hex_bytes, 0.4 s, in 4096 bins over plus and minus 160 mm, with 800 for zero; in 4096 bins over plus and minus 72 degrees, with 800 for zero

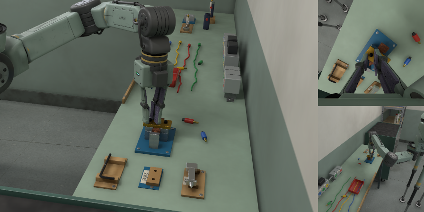R 7 469 899, 0 100 0, 90 0 44, 15. Base. Camera 543, 3 44 90, 100 -6 0

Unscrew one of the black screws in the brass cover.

81C7C28008047FBD8DE06800800800
